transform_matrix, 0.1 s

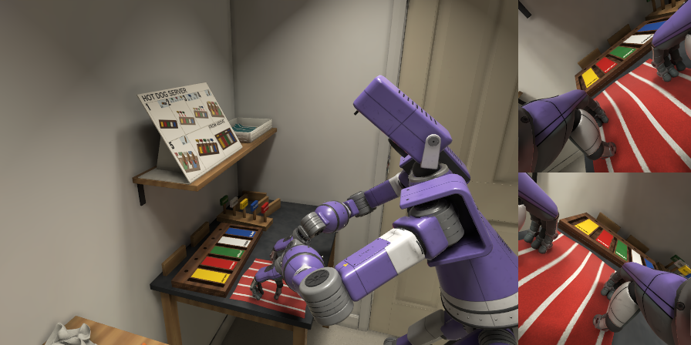R 519 -21 18, 0 0 -100, 100 4 0, 38, tips 15 20 124, 21 73 125, 4 73 125, -13 74 122. L 514 144 18, -1 0 -100, -100 -4 1, 38, tips 15 -20 124, 21 -74 126, 4 -74 125, -12 -74 122. Base. Camera 162 988 792, 38 -86 -34, -92 -40 -2
right matrix: -0.035 0.999 0.002 0.519 0.999 0.035 0.001 -0.021 0.001 0.002 -1.000 0.018; gripper: 0.038; thumb: 0.015 0.020 0.124; index: 0.021 0.073 0.125; middle: 0.004 0.073 0.125; ring: -0.013 0.074 0.122
left matrix: 0.036 -0.999 -0.005 0.514 -0.999 -0.036 -0.004 0.144 0.004 0.006 -1.000 0.018; gripper: 0.038; thumb: 0.015 -0.020 0.124; index: 0.021 -0.074 0.126; middle: 0.004 -0.074 0.125; ring: -0.012 -0.074 0.122
base: 0.000 0.000 0.000

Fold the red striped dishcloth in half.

right matrix: -0.035 0.999 -0.007 0.519 0.999 0.035 0.001 -0.021 0.001 -0.007 -1.000 0.016
left matrix: 0.036 -0.999 -0.005 0.514 -0.999 -0.036 -0.004 0.144 0.004 0.005 -1.000 0.016; index: 0.021 -0.073 0.125; middle: 0.004 -0.073 0.125
